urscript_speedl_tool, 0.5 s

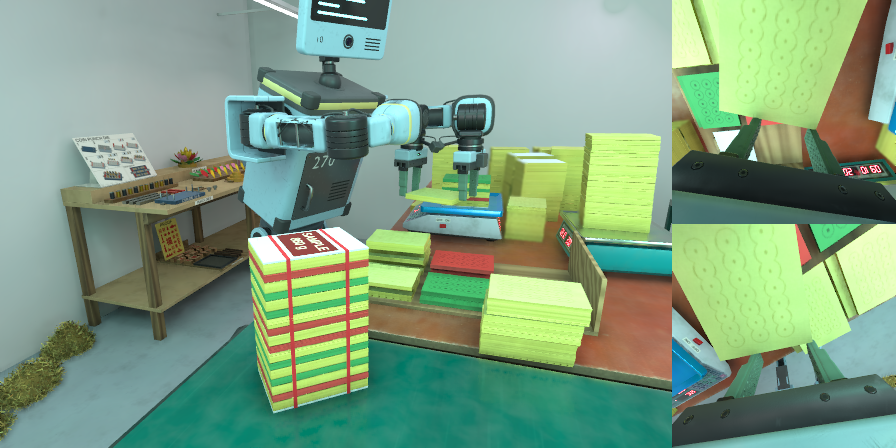R 211 245 1218, -3 100 1, -63 -1 -78, 61. L 363 246 1151, 2 100 -2, 63 0 78, 61. Base. Camera 464, 0 27 96, 100 2 0

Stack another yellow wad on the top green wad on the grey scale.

speedl(in_tool([0.011, -0.178, -0.073, 0.01, 0.01, 0.13]), a=5) # right
rq_move(113) # right
speedl(in_tool([-0.019, 0.156, -0.076, 0.00, -0.01, 0.14]), a=5) # left
rq_move(113) # left
set_base([0.000, 0.000, 0.000])
